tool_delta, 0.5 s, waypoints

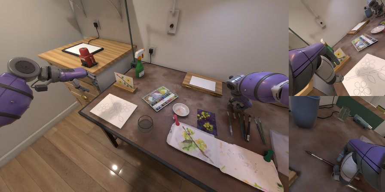R 572 511 387, 1 99 11, 92 3 -40, 5, tips 18 33 106, 18 62 108, 6 43 74, -10 40 66. L -272 334 383, 20 96 20, -69 28 -67, 32, tips 15 -23 124, 21 -70 126, 4 -70 125, -13 -71 122. Base. Camera 524, 0 72 69, 100 0 0

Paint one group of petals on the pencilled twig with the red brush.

R497499517500500500501t500500500i500500500m501500500r500500499 L500500500t500500500m500500500r500500500 B500500500
